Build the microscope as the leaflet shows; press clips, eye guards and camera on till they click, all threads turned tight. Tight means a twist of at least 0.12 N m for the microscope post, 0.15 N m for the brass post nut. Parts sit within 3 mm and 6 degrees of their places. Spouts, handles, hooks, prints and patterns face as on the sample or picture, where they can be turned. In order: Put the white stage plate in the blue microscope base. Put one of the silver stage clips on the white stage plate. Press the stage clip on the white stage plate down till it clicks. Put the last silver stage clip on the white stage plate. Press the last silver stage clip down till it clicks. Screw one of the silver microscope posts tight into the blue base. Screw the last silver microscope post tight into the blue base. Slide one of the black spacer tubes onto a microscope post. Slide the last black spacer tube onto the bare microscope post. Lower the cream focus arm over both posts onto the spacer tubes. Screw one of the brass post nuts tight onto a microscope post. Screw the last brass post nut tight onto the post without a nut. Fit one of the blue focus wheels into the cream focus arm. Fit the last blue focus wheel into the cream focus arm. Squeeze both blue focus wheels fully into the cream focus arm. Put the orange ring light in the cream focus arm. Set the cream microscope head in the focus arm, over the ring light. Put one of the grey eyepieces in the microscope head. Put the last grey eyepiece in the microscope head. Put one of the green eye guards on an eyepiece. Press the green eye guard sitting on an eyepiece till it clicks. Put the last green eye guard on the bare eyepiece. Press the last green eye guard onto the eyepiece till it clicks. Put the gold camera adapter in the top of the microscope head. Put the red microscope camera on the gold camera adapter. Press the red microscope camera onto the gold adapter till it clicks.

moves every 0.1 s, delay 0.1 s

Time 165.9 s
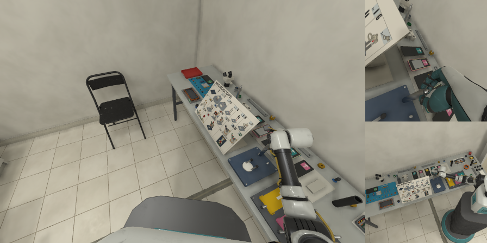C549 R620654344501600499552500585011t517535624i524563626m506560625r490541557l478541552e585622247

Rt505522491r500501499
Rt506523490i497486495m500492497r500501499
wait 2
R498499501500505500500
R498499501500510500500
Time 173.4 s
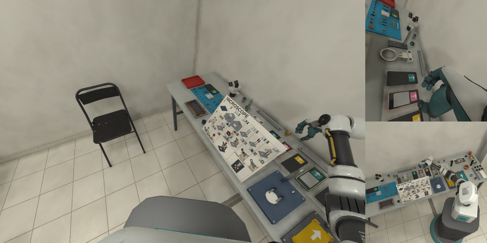C549 R653642348500600500520500598030t515524624i524570625m506570625r490540566l478539559e605601258

B553531490
B553532490
B554533489
B554532489
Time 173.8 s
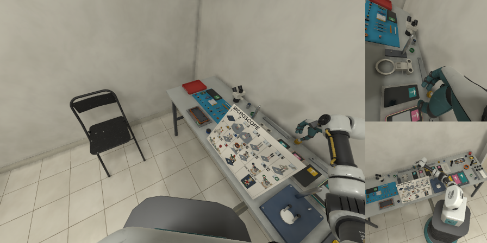C549 R653642348500600500520500598030t515524624i524570625m506570625r490540566l478539559e605601258

B555532490
B554532490
B553532490
B552531490
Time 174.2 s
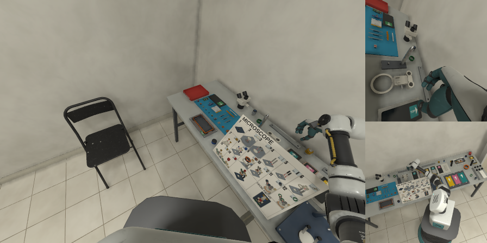C549 R653642348500600500520500598030t515524624i524570625m506570625r490540566l478539559e605601257

B550530490
B549529490
B546527491
B544526492
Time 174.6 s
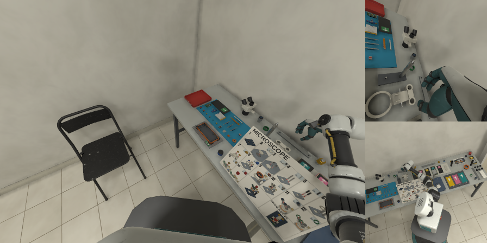C549 R653642348500600500520500598030t515524624i524570625m506570625r490540566l478539559e606601257

B541524493
B539523493
B536522493
B532520493
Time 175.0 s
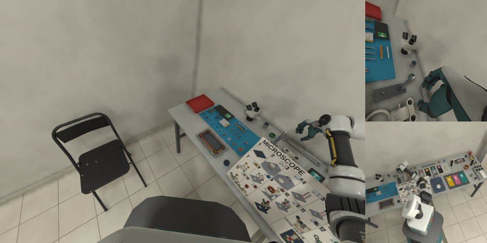C549 R653642348500600500520500598030t515524624i524570625m506570625r490540566l478539559e606601257

B529517494
B526515495
B522513496
B517510497
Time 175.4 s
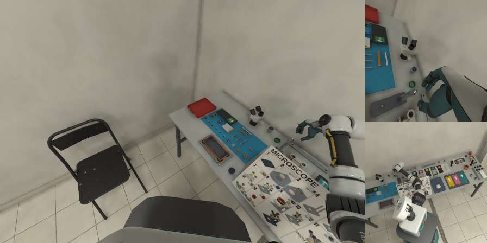C549 R653642348500600500520500598030t515524624i524570625m506570625r490540566l478539559e606600257

B513508497
B509506498
B505503499
hold
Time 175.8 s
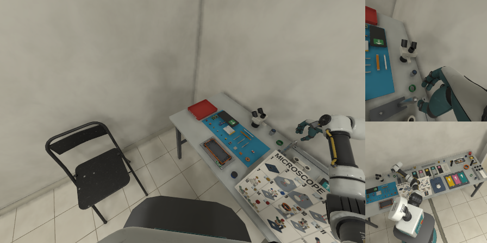C549 R653642348500600500520500598030t515524624i524570625m506570625r490540566l478539559e606601257

hold
hold
hold
hold
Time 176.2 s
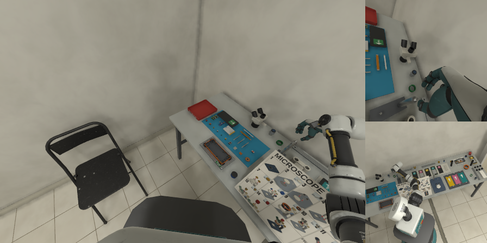C549 R653642348500600500520500598030t515524624i524570625m506570625r490540566l478539559e605601258

R498507496t500498500i500501500m500501500
R498517492
R498524492
R498524496
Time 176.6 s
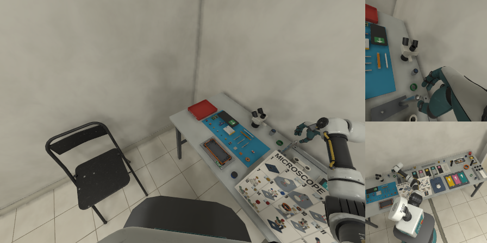C549 R653647346500600500520500598033t515523624i524570625m506570625r490540566l478539559e605602256

R499522499
R498519500
R498510500
R498503499
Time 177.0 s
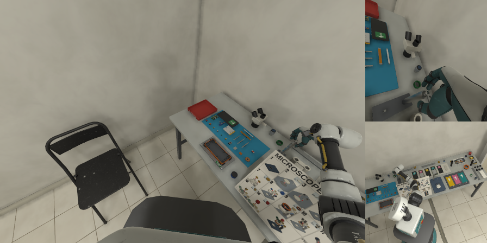C549 R653655346500600500520500598033t515522624i524570625m506571625r490540566l478539559e603604257

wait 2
R499498499
Rt500504500i500495500m500496500
hold
Ri500495500m500496500
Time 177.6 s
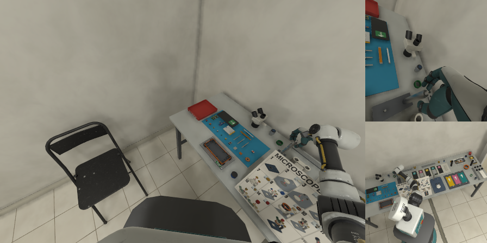C549 R653656346500600500520500598029t515524624i524568625m506569625r490540566l478539559e603604257

Rt500503500i500495500m500496500
Ri500495500m500496500
Rt500503500i500495500m500496500
Rt500503500i500495500m500496500
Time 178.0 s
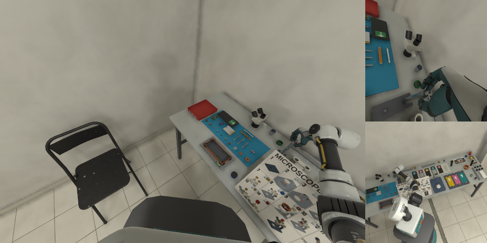C549 R653656346500600500520500598020t515528624i524562625m506564625r490540566l478539559e603604257

Ri500495500m500496500
Rt500503500i500495500m500496500
Rt500499500i500494500m500495500
Rt500502500i499498500m500499500
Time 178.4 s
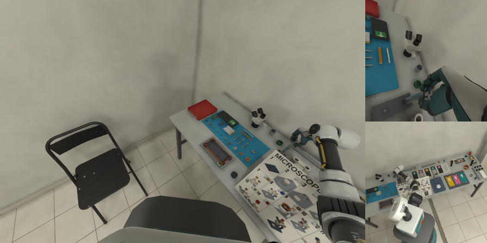C549 R653656346500600500520500598014t515529624i524557626m506560625r490540566l478539559e603604257

Rt501508498i499497498m500498498r500501498l501501499
Rt501514497i499497498m500497498r500500497l501500497
Rt501514496i499495497
Ri499493498m500494498r500500497l501500497
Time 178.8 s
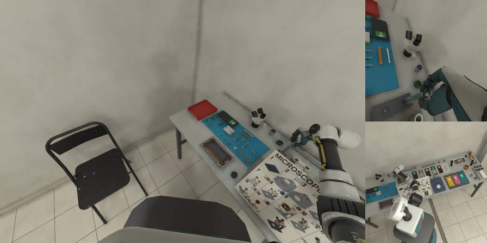C549 R653656346500600500520500598012t515531624i524557625m506560625r490540564l479539558e603604257

Rr500500497l501500497
Ri498493498m499493497
Rr500500497l500500498
hold
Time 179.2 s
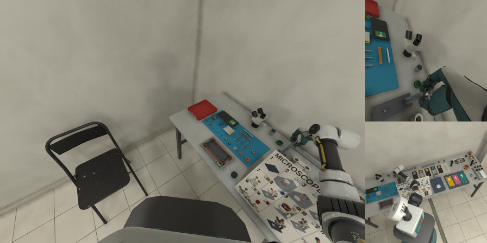C549 R653656346500600500520500598012t515531624i524556626m506559625r491540561l480539554e603604257

Rt502512497r500501497l500501498
hold
hold
R499497498r499501499l500501499
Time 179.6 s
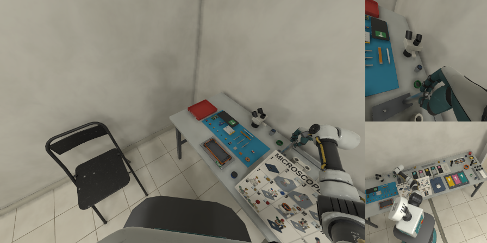C549 R653656346500600500520500598012t515531624i524556626m506559625r491541558l479540552e603604257

hold
hold
Rt501512497r500501499l500501499
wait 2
R499491499
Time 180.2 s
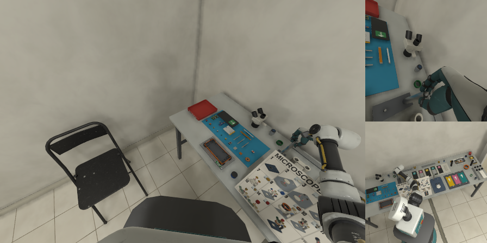C549 R653656346500600500520500598012t515531624i524556626m506559625r490542556l478542551e603604257

R499483499
R499470499
R498462499500498500500
R498465499500492500500
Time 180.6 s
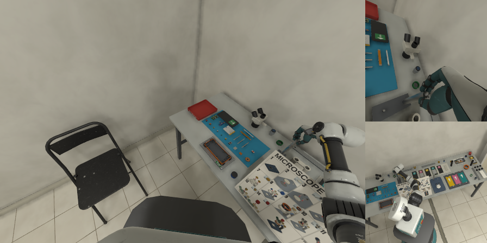C549 R653649346500600500520500598012t515531624i524556626m506559625r490542556l478542551e604603256

R499477499500485500500
R499489499500480500500
R499495499500478500500
R498497499500478501500
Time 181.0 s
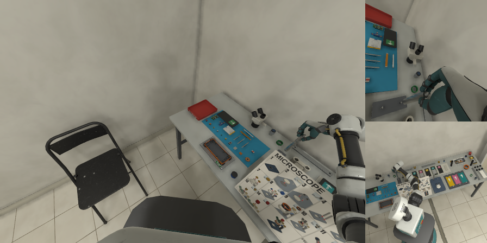C549 R653642346501600500496500600012t515531624i524556626m506559625r490542556l478542551e608597258

R498497499500479501500
R499497499500480500500t500513496m500495498r500501499
R499497499500481499500
R498497499500485500500
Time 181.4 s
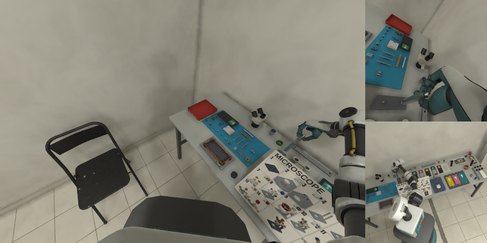C549 R653641346500600500470500595012t515531624i524556626m506559625r490543556l478542551e607591266

R498497498500490500500
R498498498500494500500
hold
hold
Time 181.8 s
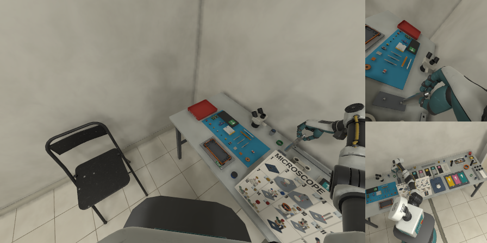C549 R653642346500600500460500592012t514531624i524556626m506559625r490543556l478542551e607587271

hold
hold
R497497498
hold
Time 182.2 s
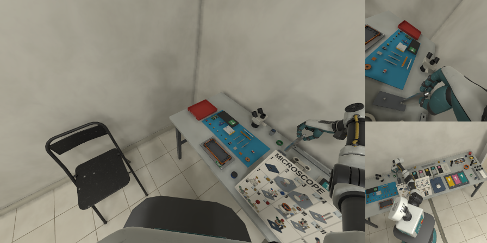C549 R653642346500600500460500592012t514531624i524556626m506559625r490543556l478542551e607588271

R497497497
hold
hold
hold
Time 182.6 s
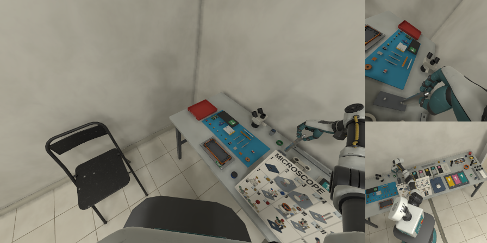C549 R653642346500600500460500592012t514531624i524556626m506559625r490543556l478542551e607588270

hold
B499499500
B497498501
B494497502
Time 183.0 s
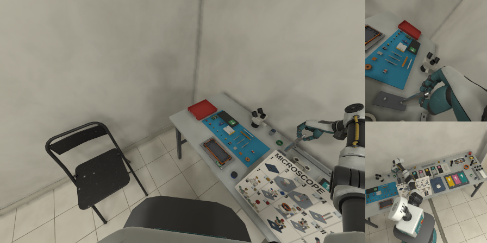C549 R653642346500600500460500592012t514531624i524556626m506559625r490543556l478542551e607588270

B491495503
B489494503
B487492504
R498497498 B484491505
